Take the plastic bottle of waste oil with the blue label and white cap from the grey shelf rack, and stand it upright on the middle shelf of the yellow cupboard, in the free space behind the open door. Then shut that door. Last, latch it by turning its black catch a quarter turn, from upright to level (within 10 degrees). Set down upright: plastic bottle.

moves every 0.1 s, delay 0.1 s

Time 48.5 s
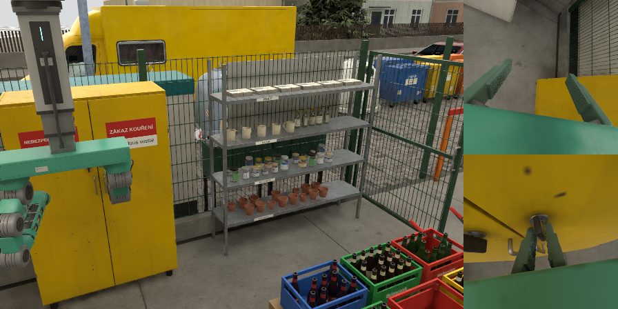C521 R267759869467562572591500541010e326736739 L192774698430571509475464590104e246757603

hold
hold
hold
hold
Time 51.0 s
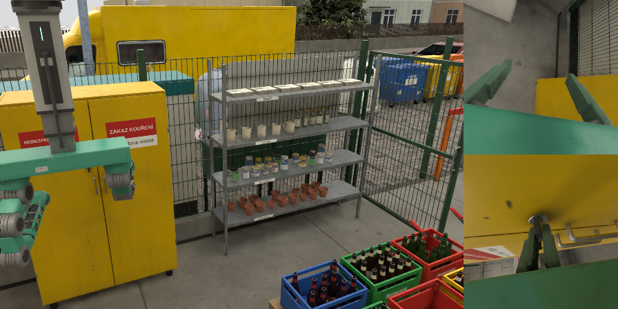C521 R264756868414520548529595513010e338738745 L192774699430571509475464590104e246757603

R498497499492501518500
R498497500493501516500
R498497500494500514500
R498498500495500511500
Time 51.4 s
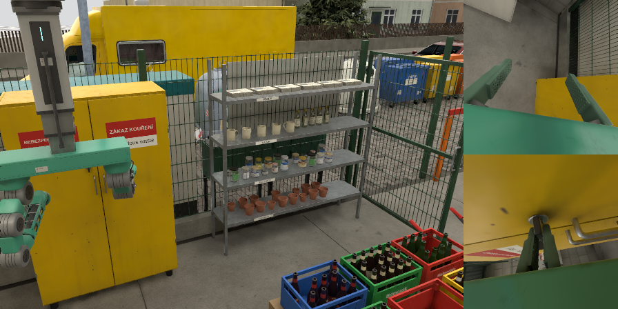C521 R264755868412504547506600503010e338738746 L192774698430571509475464590104e246757603

hold
R498499499499500502500
hold
hold
hold
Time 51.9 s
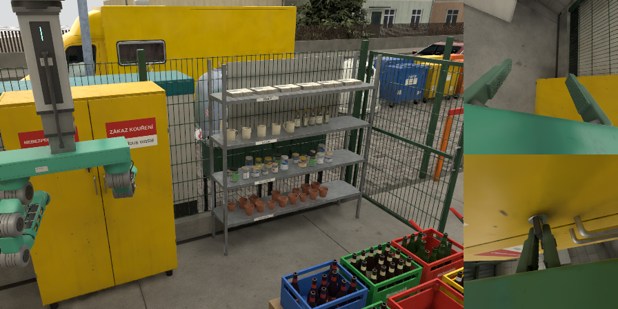C521 R264755868412500547500600500010e338738747 L192774698430571509475464590104e246757603

R500500500500500500500
hold
hold
hold
R499500500500500500526
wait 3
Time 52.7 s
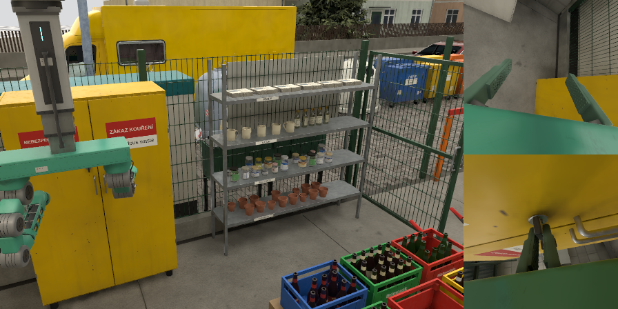C521 R264755868412500547500600500010e338738747 L192774698430571509475464590104e246757603

hold
hold
hold
hold
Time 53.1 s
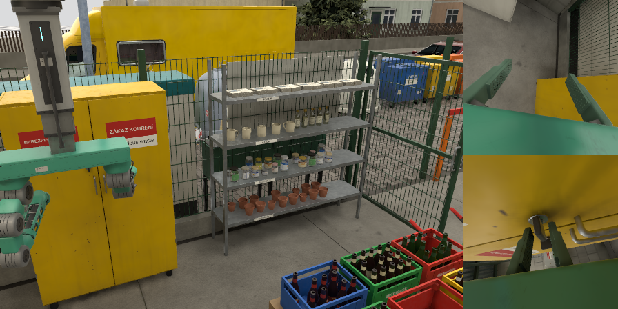C521 R264755868412500547500600500033e338738747 L192774698430571509475464590104e246757603

R503500497500500501500
R508499491
R516500482499500501500
R524500473
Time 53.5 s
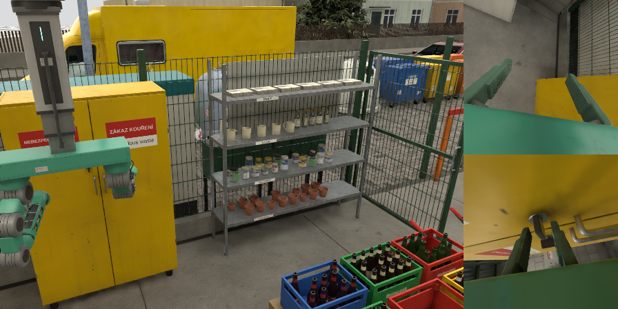C521 R265755867412499547499600500036e339740745 L192774699430571509475464590104e246757603

R531501466
R534500462
R535499462
R534499463
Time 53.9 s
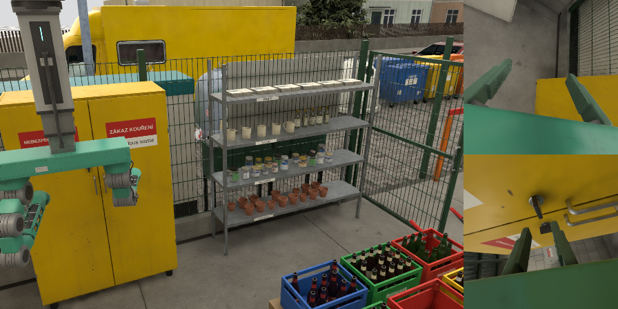C521 R276755855412500547499600499036e344751732 L192774698430571509475464590104e246757603

R531499467
R524500475
R514500484
R507500493
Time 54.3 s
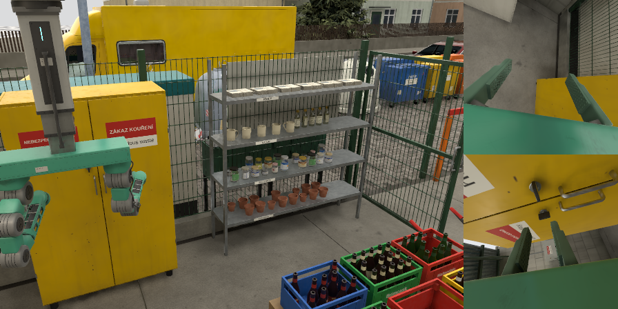C521 R288755842412500547499600499036e349759717 L192774698430571509475464590104e246757603

hold
hold
hold
hold
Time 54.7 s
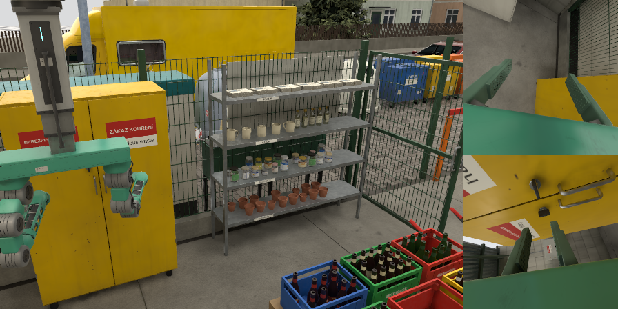C521 R289755840412499547499600499036e349759716 L192774698430571509475464590104e246757603

hold
hold
hold
hold
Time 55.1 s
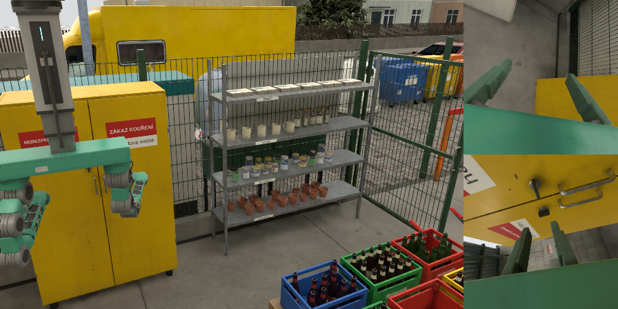C521 R289755840412499547499600499036e349759716 L192774698430571509475464590104e246757603

hold
hold
hold
hold
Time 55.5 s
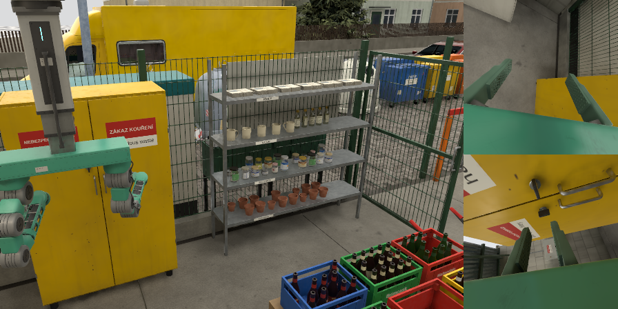C521 R289755840412499547499600499036e349759716 L192774698430571509475464590104e246757603

done
